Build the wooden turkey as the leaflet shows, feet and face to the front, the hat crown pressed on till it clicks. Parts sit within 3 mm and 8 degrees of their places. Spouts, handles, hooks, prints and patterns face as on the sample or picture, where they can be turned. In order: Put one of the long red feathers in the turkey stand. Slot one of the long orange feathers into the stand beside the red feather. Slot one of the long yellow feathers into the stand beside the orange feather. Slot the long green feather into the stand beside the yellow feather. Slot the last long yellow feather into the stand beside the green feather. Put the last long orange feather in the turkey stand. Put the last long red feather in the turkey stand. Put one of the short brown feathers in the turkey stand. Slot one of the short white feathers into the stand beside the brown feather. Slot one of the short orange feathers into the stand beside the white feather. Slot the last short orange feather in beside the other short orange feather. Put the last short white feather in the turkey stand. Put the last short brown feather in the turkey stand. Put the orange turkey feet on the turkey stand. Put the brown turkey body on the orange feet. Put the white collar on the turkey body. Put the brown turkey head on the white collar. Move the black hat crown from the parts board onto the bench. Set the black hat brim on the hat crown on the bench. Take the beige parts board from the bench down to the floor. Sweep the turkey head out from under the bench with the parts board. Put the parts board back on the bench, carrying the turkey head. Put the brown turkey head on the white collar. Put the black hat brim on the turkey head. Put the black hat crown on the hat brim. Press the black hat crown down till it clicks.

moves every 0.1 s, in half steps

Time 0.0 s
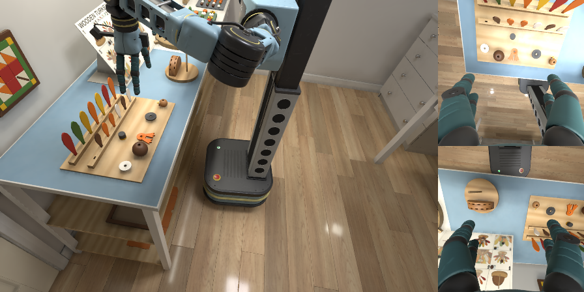C549 R454597483500600500497500400112t519434631i519566631m481566631r481434631e479553555 L449598398500600500503500600112t519566631i519434631m481434631r481566631e514558361

R503500503 L504498502
R500500500499500502500
R490500493495502507500
R469502480486504513500 L501498503
R443502465475508522500
R411500449465512535500
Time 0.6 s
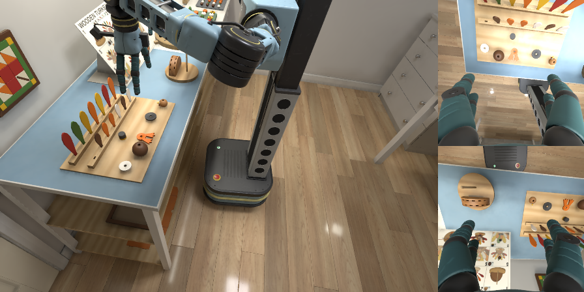C549 R450597480495600495495494400112t519434631i519566631m481566631r481434631e478554555 L449598398500600500503500600112t519566631i519434631m481434631r481566631e514558361

R381492437455514546500
R355478426445512559500
R333458423437510571500
R321434424432506584500
R319408430430500594500e488556503
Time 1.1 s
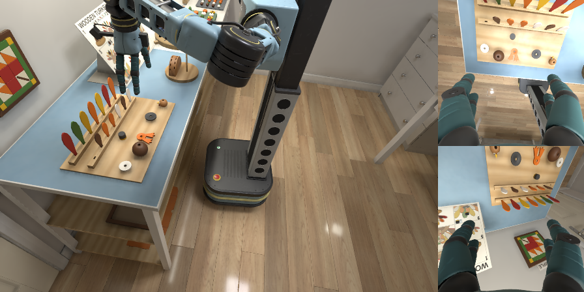C549 R421593465458583464496459409112t519434631i519566631m481566631r481434631e476559554 L449598398500600500503500600112t519566631i519434631m481434631r481566631e514558361

R332384440429492602500e488560503
R358368451432480610500e491564507
R395362460441470614500e493564506
R442362467453458617500e493558501
R491366470466446616500e494544498
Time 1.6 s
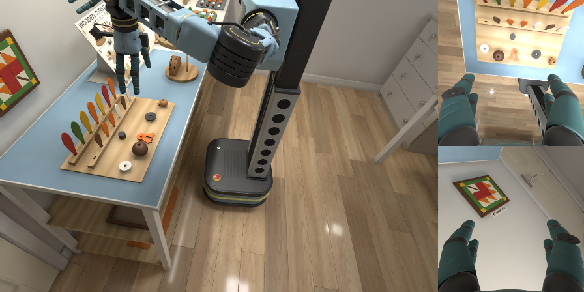C549 R393567454429518432545438436112t519434631i519566631m481566631r481434631e474569554 L449598399500600500503500600112t519566631i519434631m481434631r481566631e514558361

R536382472483434608500e497522497
R571414471507426592500e500502496
R589464475532422572500e499486491
R586522486559426551500e501474487
R570574508580438532500e501466487
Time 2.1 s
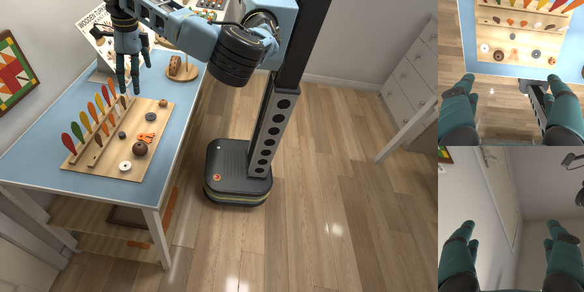C549 R404551447468488406594482471112t519434631i519566631m481566631r481434631e474569554 L449598399500600500503500600112t519566631i519434631m481434631r481566631e514558361

R545612538595454516500e504466491
R520628571603470502500e503466488
R497630599605488492500e503468488
R482618619603504487500e504470486
R475598626593516485500e505472489
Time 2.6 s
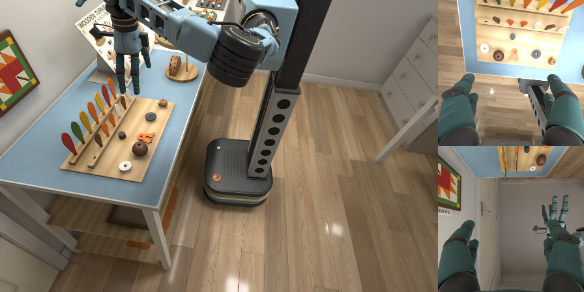C549 R409575459489547413599498486112t519434631i519566631m481566631r481434631e475563553 L449598399500600500503500600112t519566631i519434631m481434631r481566631e514558361

R474576624582522487500e503478488
R477552610566522489500e503482488
R484534589550520491500e501486487
R491520561533514494500e498488488
Re498494490
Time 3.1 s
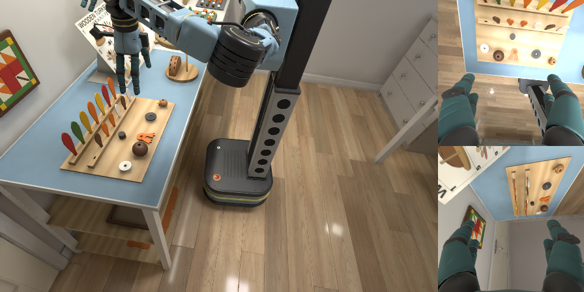C549 R404586478484578440597499474112t519434631i519566631m481566631r481434631e476560552 L449598399500600500503500600112t519566631i519434631m481434631r481566631e514558361

hold
R503500508504502500500
R502500505
hold
hold
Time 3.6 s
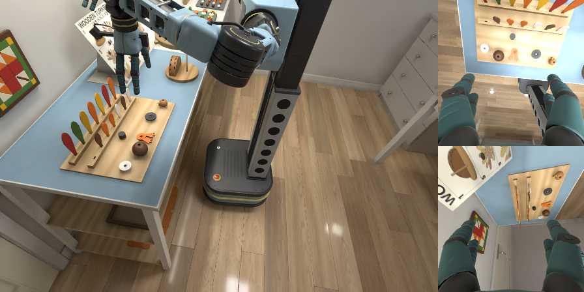C549 R404587481484582445596500471112t519434631i519566631m481566631r481434631e476559552 L449598399500600500503500600112t519566631i519434631m481434631r481566631e514558361

R503512503t500507500i500493500m500493500r500507500
R503530503t500512500i500488500m500488500r500512500
R503560503t500511500i500489500m500489500r500511500
R503588503t500511500i500489500m500489500r500511500
R503610503t500511500i500489500m500489500r500511500
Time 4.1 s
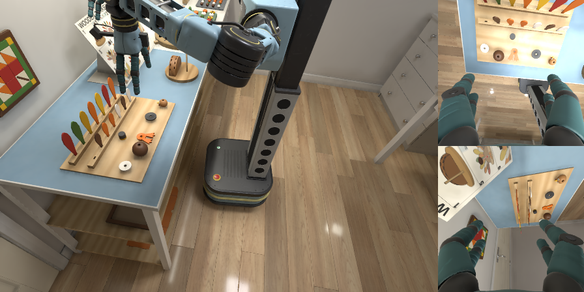C549 R404597481484582445596500471086t519449631i519552632m481552632r481448632e475563554 L449598399500600500503500600112t519566631i519434631m481434631r481566631e514558361

R503622503t500511500i500489500m500489500r500511500
R503624503t500511500i500489500m500489500r500511500
R505620504t500511500i500489500m500489500r500511500
R505600504t500511500i500489500m500489500r500511500
R507576503t500512500i500489500m500489500r500511500
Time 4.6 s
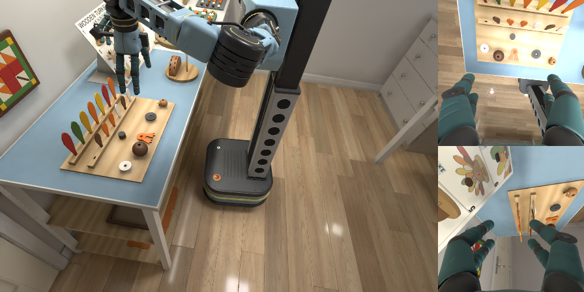C549 R404618482484582445596500471056t519465631i519537632m481537632r481463632e475573557 L449598399500600500503500600112t519566631i519434631m481434631r481566631e514558361

R506546502t500512500i500488500m500488500r500512500
R506524502t500506499i500489499m500489499r500511499
Rt500504499i500494499m500494499r500506499
Rt500503499i500496499m500496499r500504499
Rt500509498i500489497m500489497r500511497
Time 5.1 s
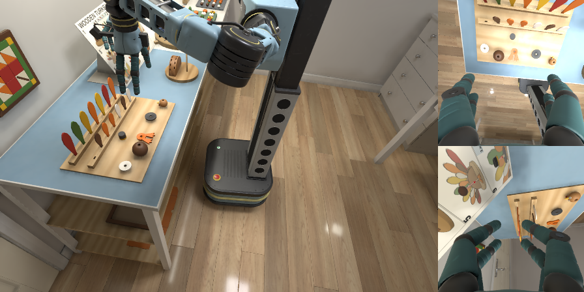C549 R404624482484582445596500471032t519477631i519525631m481525631r481475631e475576558 L449598399500600500503500600112t519566631i519434631m481434631r481566631e514558361

Rt500503500i500494499m500494499r500506499
Rt500508498i500486496m500486496r500514496
Rt500495502i500504502m500504502r500496502
Rt500495501
R505496504
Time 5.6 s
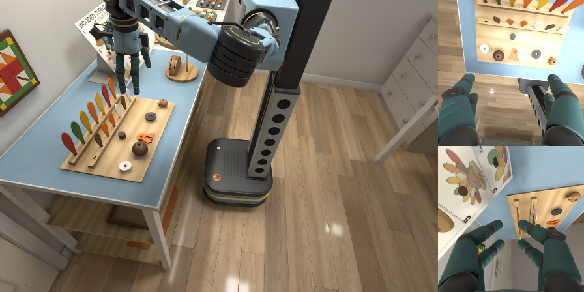C549 R404624482484582445596500471023t519479631i519519630m481519630r481481630e475576558 L449598399500600500503500600112t519566631i519434631m481434631r481566631e514558361

hold
Ri500502500m500502500r500498500
hold
hold
B500502501
B502509502
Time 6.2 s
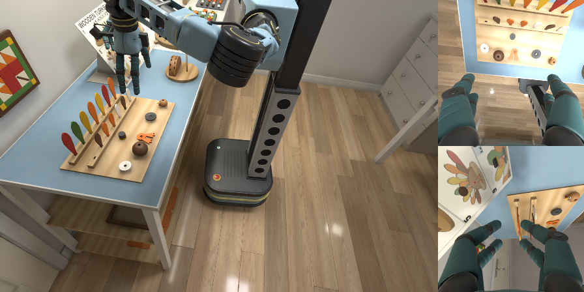C549 R404624482484582445596500471030t519477631i519523631m481523631r481477631e475576558 L449598398500600500503500600112t519566631i519434631m481434631r481566631e515558361

B504518504
B506528507
B507537510
B509545511
B510552513
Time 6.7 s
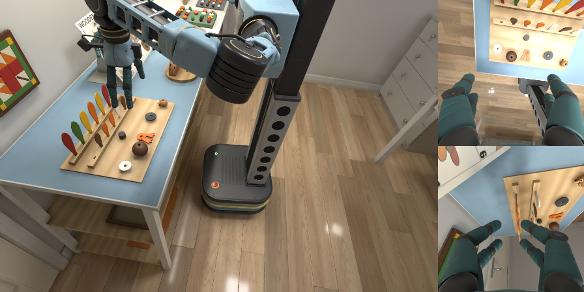C549 R401624466485582445596500474030t519477631i519523631m481523631r481477631e469576540 L448598383500600500501500600112t519566631i519434631m481434631r481566631e514558344

B511557514
B511561515
B512563516
B512564517
B512563516
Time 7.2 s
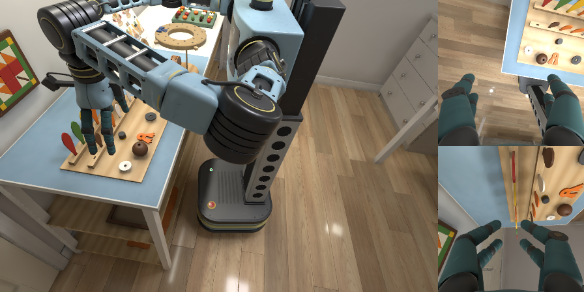C549 R395624421488582444598500479030t519477631i519523631m481523631r481477631e459576503 L447598342500600500495500600112t519566631i519434631m481434631r481566631e515558310

B511561515
R503498503 B511558514
B510553513
B509546512
L502498505 B507538510
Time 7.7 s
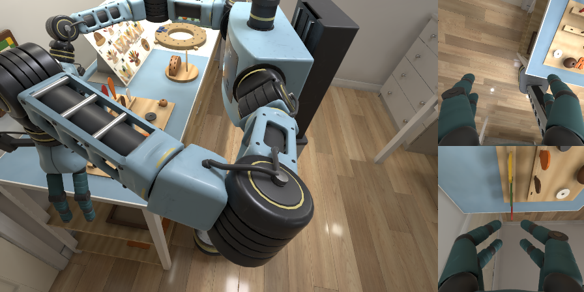C549 R393624384491582444599500484030t519477631i519523631m481523631r481477631e453576470 L448599307500600500490500599112t519566631i519434631m481434631r481566631e518558279

B506529508
B504520505
B502510502
hold
hold
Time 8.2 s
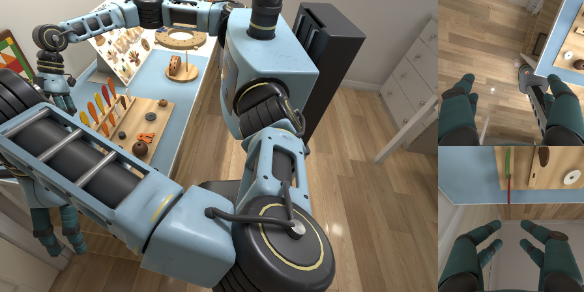C549 R392624372492582443599500486030t519477631i519523631m481523631r481477631e451576459 L449598297500600500488500599112t519566631i519434631m481434631r481566631e519558269

hold
hold
hold
hold
hold
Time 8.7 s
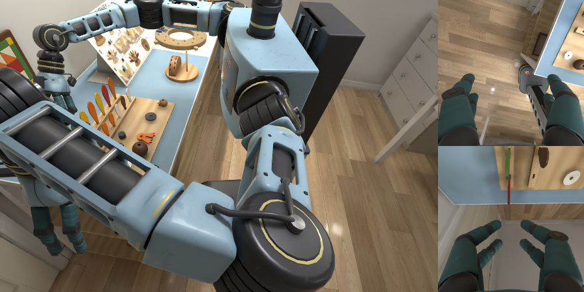C549 R392624372492582443599500486030t519477631i519523631m481523631r481477631e451576459 L449599297500600500488500599112t519566631i519434631m481434631r481566631e519558269

hold
R503516503
R501536503
R501556503
R501566503
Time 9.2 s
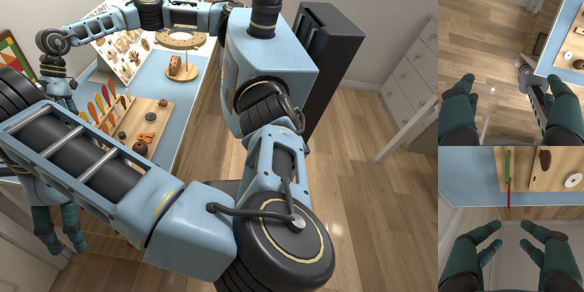C549 R392628372492582443599500486030t519477631i519523631m481523631r481477631e451578458 L449598297500600500488500599112t519566631i519434631m481434631r481566631e519558269

R503564503
R503554503
R503534503499498502500
hold
R502506501
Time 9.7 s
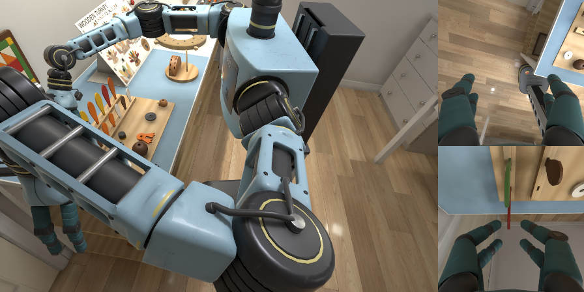C549 R392638373492582443599500487030t519477631i519523631m481523631r481477631e451583458 L449598297500600500488500599112t519566631i519434631m481434631r481566631e519558269

R504502502500500500500
hold
hold
Rt500507500i500492500
R501498503t500516500i500490500
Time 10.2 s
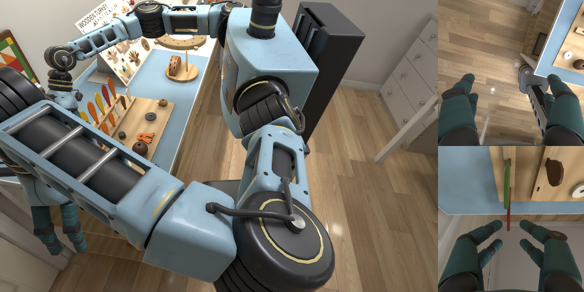C549 R392638373492582443599500487022t519481631i519520631m481523631r481477631e451583458 L449598297500600500488500599112t519566631i519434631m481434631r481566631e519558269

Ri500490500
Ri500489499
hold
Ri500494499
Rt500502499i500493498
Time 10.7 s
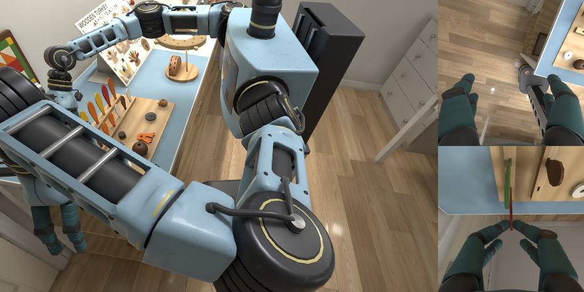C549 R392638373492582443599500487001t519492631i519509631m481523631r481477631e451583458 L449598297500600500488500599112t519566631i519434631m481434631r481566631e519558269

Rt500503498i500490497
Rt500504498i500488496
Rt500506497i500487495
Rt500508497i500487494
Rt500510496i500487493
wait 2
R503478503
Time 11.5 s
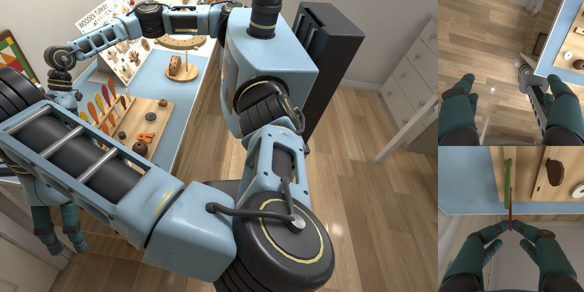C549 R392638373492582443599500487000t519492631i519507631m481523631r481477631e451583458 L449598297500600500488500599112t519566631i519434631m481434631r481566631e519558269

R504456502
R507428503
R514410502503500499500
R538396503510500498500
R562392502519500497500
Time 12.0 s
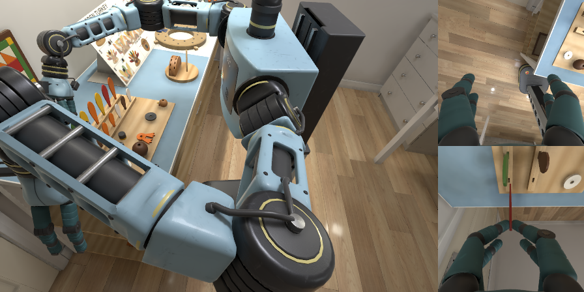C549 R394626373492583444599500486000t519492631i519507631m481523631r481477631e451577460 L449598297500600500488500599112t519566631i519434631m481434631r481566631e519558269

R589410511528500496500
R604436527536500496500
R606470553542498494500
R600498581547498492500
R588522605547498492500
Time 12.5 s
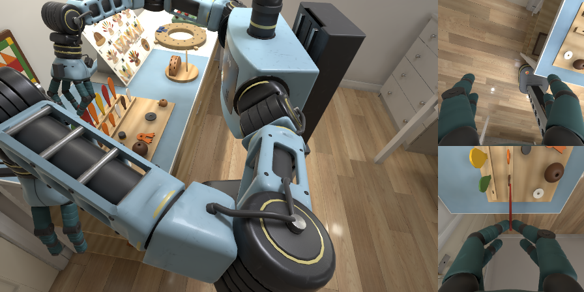C549 R412614379495593464599501487000t519492631i519507631m481523631r481477631e453563465 L449598297500600500488500599112t519566631i519434631m481434631r481566631e519558269

R579536616547500492500
R570544623547500492500e519480547
R564550625547500492500e520484545
R559552627544498493500e520490545
R557554628543498492500
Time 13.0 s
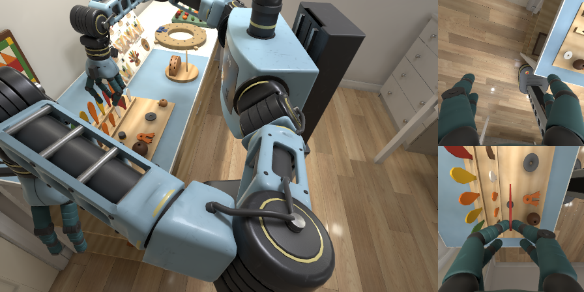C549 R424621400498600491599501487000t519492631i519507631m481523631r481477631e457559476 L449598297500600500488500599112t519566631i519434631m481434631r481566631e519558269

R556556630543500492500
R556556630542500494500
R554554629542500494500
R554552629542500494500
R553548631543500492500
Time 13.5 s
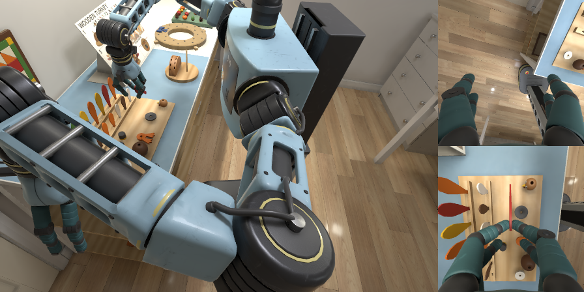C549 R434632425502598518599501487000t519492631i519507631m481523631r481477631e462561486 L449598297500600500488500599112t519566631i519434631m481434631r481566631e519558269

R555546632543500492500e524508541
R554540634542498494500e528506542
R553534636539498495500
R546532637532500496500
R540534632524500495500
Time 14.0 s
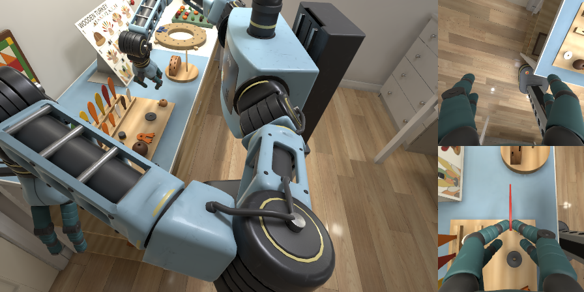C549 R445641454505589545599500488000t519492631i519507631m481523631r481477631e468563495 L449598297500600500488500599112t519566631i519434631m481434631r481566631e519558269

R529534612
R520530587e551536554
R514522554504500500500e534530534
hold
hold
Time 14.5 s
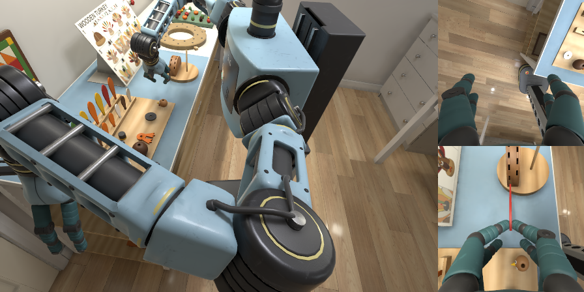C549 R449646470507586550599500487000t519492631i519507631m481523631r481477631e477568505 L449598297500600500488500599112t519566631i519434631m481434631r481566631e519558269

R503500503
hold
hold
R501504513
R501508524503500499500
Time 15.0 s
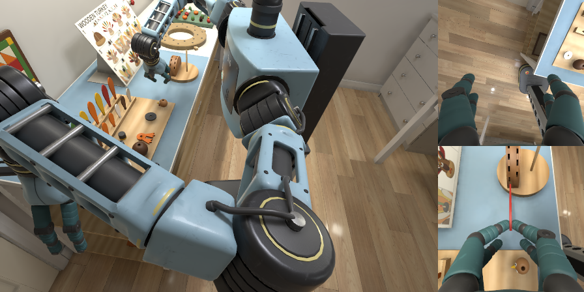C549 R449646471507586551599500487000t519492631i519507631m481523631r481477631e478569506 L449598297500600500488500599112t519566631i519434631m481434631r481566631e519558269

R501512533e522520520
R503514534e523524518
R502510525
hold
hold
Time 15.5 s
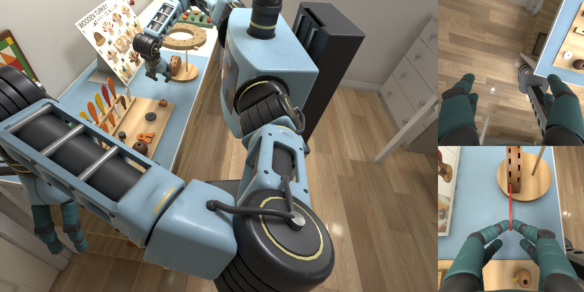C549 R449648476507585552599499487000t519492631i519507631m481523631r481477631e481572509 L449598297500600500488500599112t519566631i519434631m481434631r481566631e519558269

hold
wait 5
R501500498
R501502498
R502502501
R504504506
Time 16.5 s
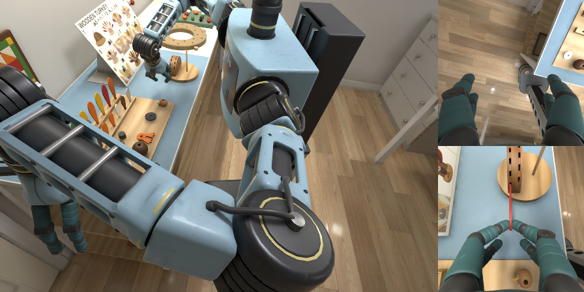C549 R449649476507585552599500487000t519492631i519507631m481523631r481477631e481572508 L449598297500600500488500599112t519566631i519434631m481434631r481566631e519558269

R504504510
R503506512
R503506514
R503506514
R505504515
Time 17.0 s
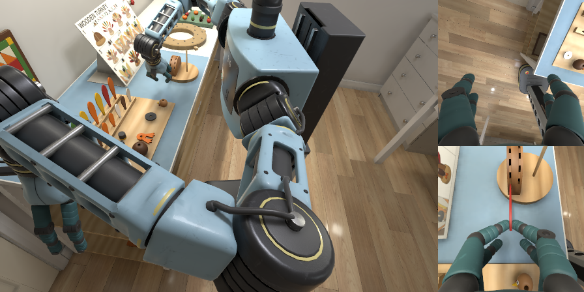C549 R449650478507585552599500487000t519492631i519507631m481523631r481477631e483573510 L449598297500600500488500599112t519566631i519434631m481434631r481566631e519558269

R505504515e515516511
R505504515
R503506514
R503504512
hold
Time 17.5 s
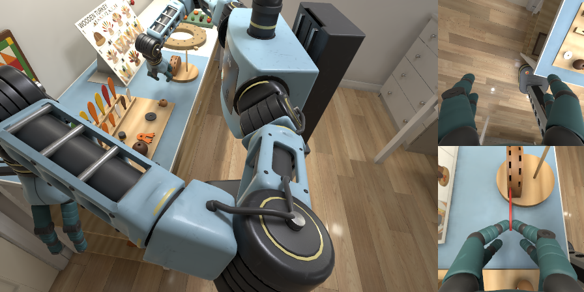C549 R450651481507585552599500487000t519492631i519507631m481523631r481477631e486575511 L449598297500600500488500599112t519566631i519434631m481434631r481566631e519558269

hold
R501500503
hold
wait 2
Rt500501500i500499500
R503502503t500499500i500500501
